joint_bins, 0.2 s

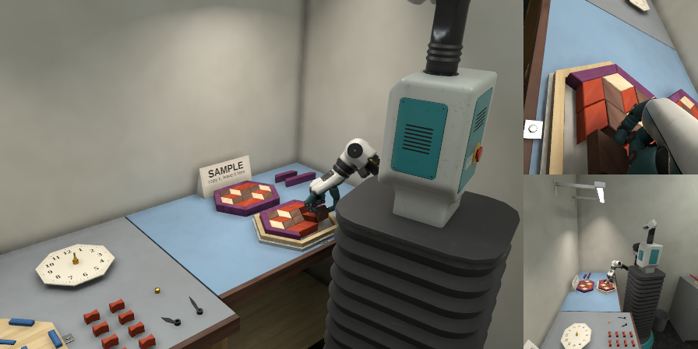R joints -14 7 133 31 -89 -35, 318 -172 58, 0 0 -100, 69 72 0, 19, tips 17 23 107, 17 69 107, 7 45 63, -10 42 56, -22 42 51. Torso joints 446. Base. Camera -268 973 730, 53 -75 -39, -81 -59 2

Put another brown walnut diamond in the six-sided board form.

128 131 126 132 130 128 10 128 128 128 128 128 128 128 128 128 128 128 128 128 128 128 128 128 128 128
